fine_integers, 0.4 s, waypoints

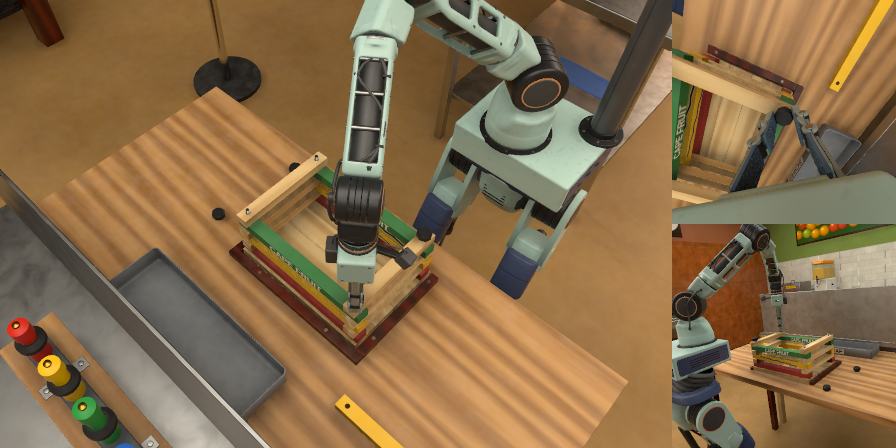R 529 1 181, 0 0 -100, 78 62 0, 28. Base. Camera 940 347 1154, -42 -40 -81, -68 73 -1
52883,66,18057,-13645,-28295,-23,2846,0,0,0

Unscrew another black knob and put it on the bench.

52946,-145,18058,-13006,-28616,-11,3966,-7,-5,-1
